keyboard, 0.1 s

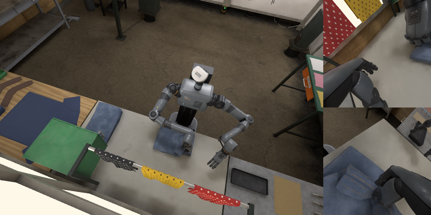R 267 1402 435, -45 88 14, 84 47 -26, 7, tips 17 37 123, 25 60 125, 6 62 125, -14 58 123. L 501 1351 315, -1 100 2, 69 -1 73, 96, tips 17 13 122, 29 -106 123, 6 -107 125, -18 -108 121. Base. Camera 2290, 4 86 51, 100 -5 0

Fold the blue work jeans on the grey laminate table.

R> a1 r1 k1 l2 z61 thumb 0 -12 -1 index 0 4 0 middle 0 7 0 ring 0 5 -1
